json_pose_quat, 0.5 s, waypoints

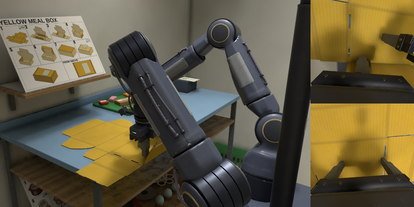R 512 -167 835, 6 0 -100, 3 -100 0, 110. L 442 -51 845, 4 -9 -100, 3 -100 9, 0. Base. Camera -161 714 1346, 56 -77 -31, -81 -59 1
{"right": {"position": [0.512, -0.167, 0.835], "rotation": [0.000, -0.999, -0.014, -0.030], "gripper": 0.110}, "left": {"position": [0.442, -0.051, 0.845], "rotation": [0.043, 0.999, 0.016, 0.021], "gripper": 0.000}, "base": [0.000, 0.000, 0.000]}

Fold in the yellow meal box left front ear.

{"right": {"position": [0.510, -0.167, 0.826], "rotation": [0.001, -0.999, -0.018, -0.029]}, "left": {"position": [0.456, -0.020, 0.859], "rotation": [0.072, 0.996, 0.019, 0.057]}}
